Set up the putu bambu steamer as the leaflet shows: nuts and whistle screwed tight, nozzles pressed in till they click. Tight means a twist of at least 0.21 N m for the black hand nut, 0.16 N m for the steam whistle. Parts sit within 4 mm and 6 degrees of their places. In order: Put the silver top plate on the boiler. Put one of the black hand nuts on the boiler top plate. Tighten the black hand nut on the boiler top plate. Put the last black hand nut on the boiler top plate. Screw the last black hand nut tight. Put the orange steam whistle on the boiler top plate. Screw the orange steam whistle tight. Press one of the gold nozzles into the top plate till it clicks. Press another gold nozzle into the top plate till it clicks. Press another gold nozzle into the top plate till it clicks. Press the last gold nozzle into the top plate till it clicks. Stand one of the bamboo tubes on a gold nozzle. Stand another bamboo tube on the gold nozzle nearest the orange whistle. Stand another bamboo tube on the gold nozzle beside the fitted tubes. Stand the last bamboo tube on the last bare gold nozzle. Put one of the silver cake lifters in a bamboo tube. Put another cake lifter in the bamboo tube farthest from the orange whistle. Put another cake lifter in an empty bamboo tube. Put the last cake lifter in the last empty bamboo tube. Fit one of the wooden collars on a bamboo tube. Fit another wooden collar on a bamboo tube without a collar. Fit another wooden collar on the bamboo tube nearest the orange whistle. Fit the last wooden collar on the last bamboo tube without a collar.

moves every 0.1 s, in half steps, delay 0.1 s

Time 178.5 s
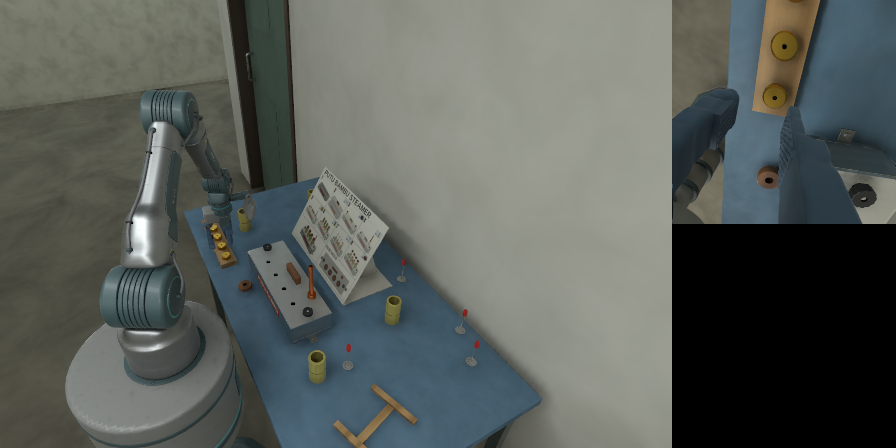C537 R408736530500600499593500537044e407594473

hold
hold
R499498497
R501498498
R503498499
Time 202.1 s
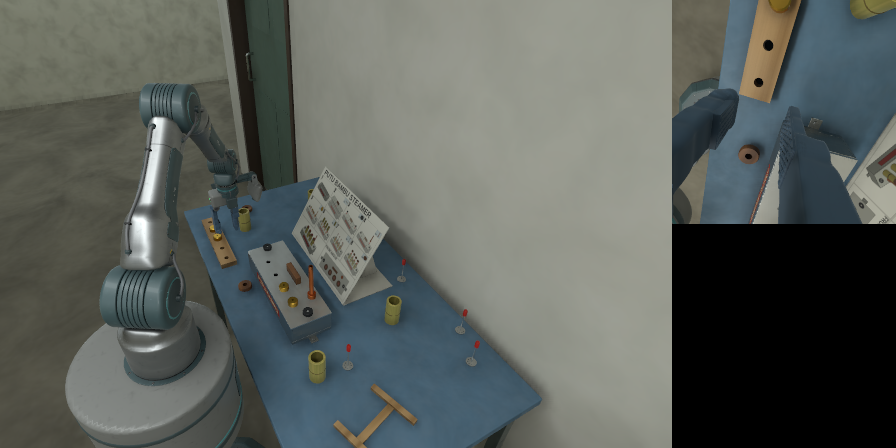C537 R413722537501600499589500546044e409590470

R434546570
R441546562504502502500
R453538548
R468526531
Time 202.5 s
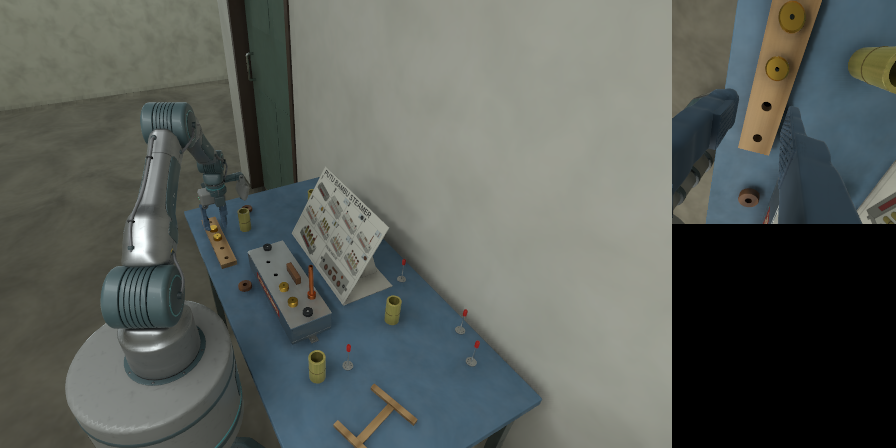C537 R399732552500600499589500546044e402604480

R485512517
R493502505
R498498499
hold
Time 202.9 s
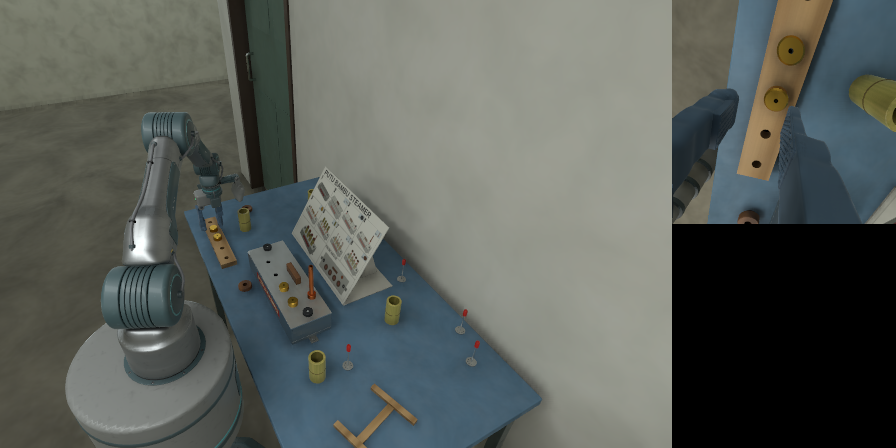C537 R394736557500600500589500545044e399610483

hold
R501498498
R504502500
R508510502
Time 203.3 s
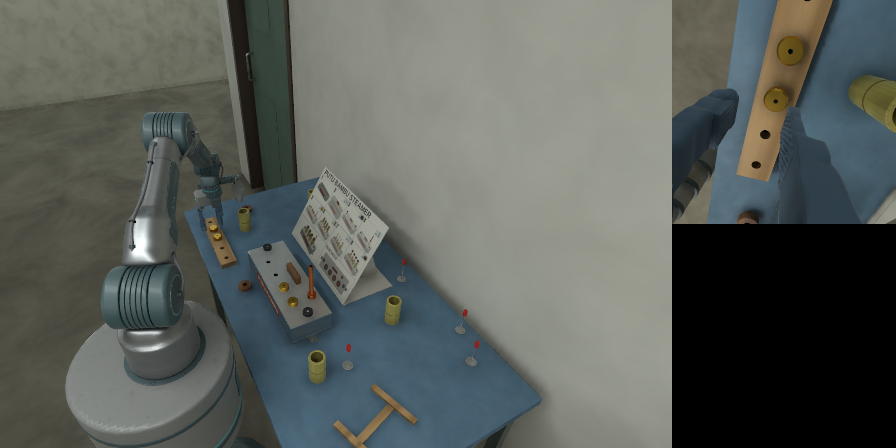C537 R394736557499600500589500545044e400610483

R507520504
R505532503
R503540499501500498500
R501540498
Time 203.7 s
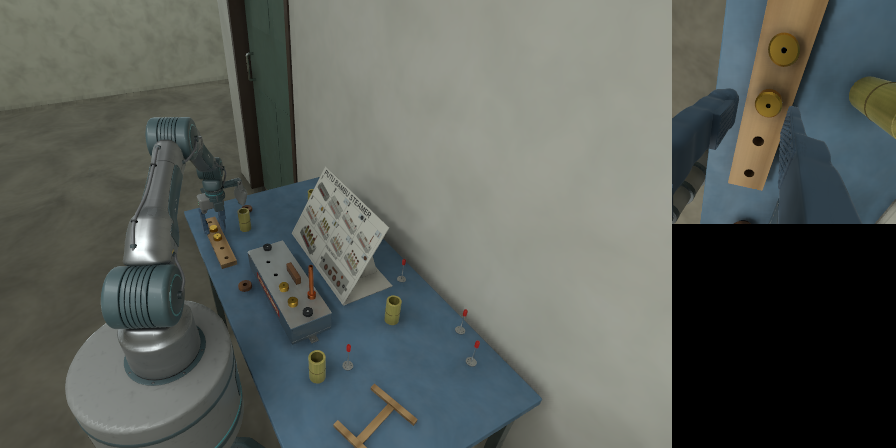C537 R396742558500600500589500546044e400614485

R499532497
R499522497
R499512497
R497506496
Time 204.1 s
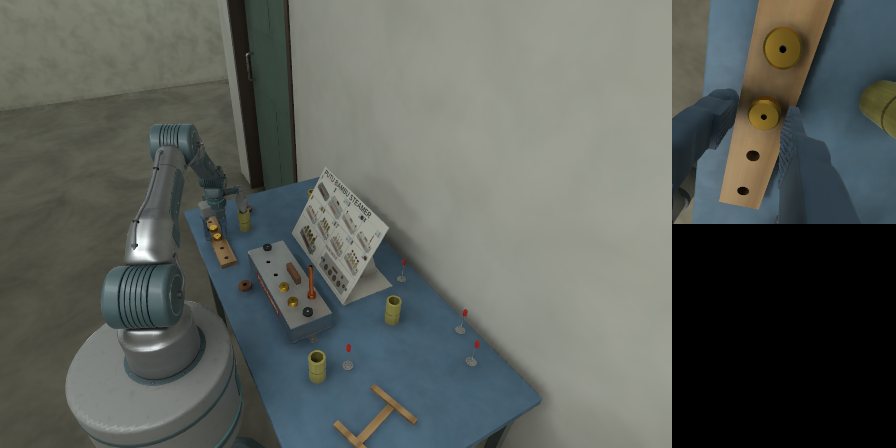C537 R396749558500600500589500546044e400619487

R494502495
R494500495
hold
hold
